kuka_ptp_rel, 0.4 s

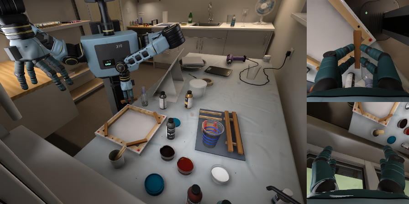R joints 142 33 -129 70 130 -100 -34, 511 -261 408, 0 0 -100, 50 87 0, 112, tips 19 -66 131, 19 66 131, -19 66 131, -19 -66 131. L joints 108 14 -113 135 88 -65 113, 235 21 99, 1 0 -100, -100 9 -1, 8, tips 18 11 129, 19 -13 130, -19 -13 130, -19 11 130. Torso joints 641. Base. Camera 1018 -87 602, -78 27 -57, 36 93 -6

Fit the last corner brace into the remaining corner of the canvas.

R: PTP_REL {A1 0.04, A2 -0.01, A3 0.01, A4 0.07, A5 0.01, A6 0.01, A7 0.07}
L: PTP_REL {A1 -4.90, A2 -5.57, A3 -4.96, A4 -3.86, A5 -7.67, A6 1.89, A7 3.49}
L: GRIP(0.0)
